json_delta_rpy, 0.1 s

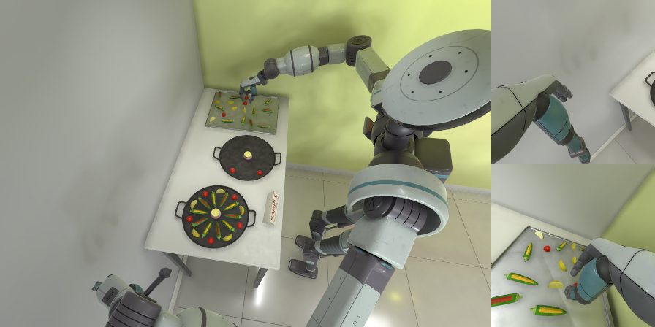R 738 -492 937, 1 13 -99, 100 1 1, 14, tips 22 34 153, 24 82 155, 9 55 93. L 638 658 1149, 0 0 -100, -100 0 0, 119, tips 21 13 152, 30 -130 154, 6 -130 154. Base. Camera 333 611 1925, 19 -54 -82, -93 -37 3

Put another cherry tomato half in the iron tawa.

{"right": {"position": {"x": 5.5, "y": -9.5, "z": -4.8}, "rotation": {"roll": 0.0, "pitch": -0.1, "yaw": -1.4}, "grip": 0.11}}
